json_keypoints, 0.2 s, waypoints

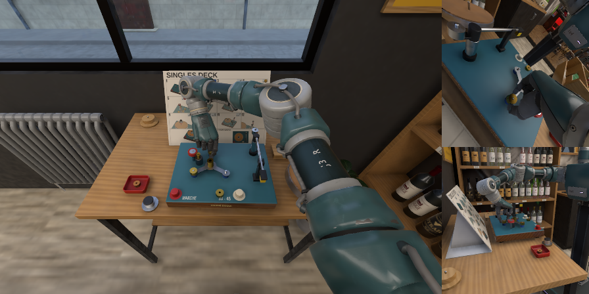R 567 -103 882, -1 0 -100, -99 -11 1, 16, tips 14 25 124, 15 67 126, 6 45 62, -10 43 56, -21 41 51. Base. Camera 133 -23 1344, 67 -18 -72, -26 -97 0
{"arm": {"points": [567.7, -102.9, 1001.8, 584.8, -101.3, 881.7, 549.3, -105.3, 881.9], "thumb": [14.0, 25.5, 124.4], "index": [14.9, 66.9, 125.6], "middle": [6.4, 45.3, 62.2], "ring": [-9.9, 43.2, 55.6], "little": [-21.5, 41.4, 50.8]}, "base": [0.0, 0.0, 0.000]}

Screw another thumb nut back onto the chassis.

{"arm": {"points": [566.6, -103.7, 1001.9, 582.3, -94.0, 881.8, 550.1, -114.5, 882.0], "thumb": [14.0, 23.7, 124.4], "index": [15.0, 69.1, 125.6], "middle": [6.4, 44.3, 66.7], "ring": [-9.9, 41.7, 58.6], "little": [-21.5, 40.4, 52.8]}, "base": [0.1, 0.1, 0.000]}
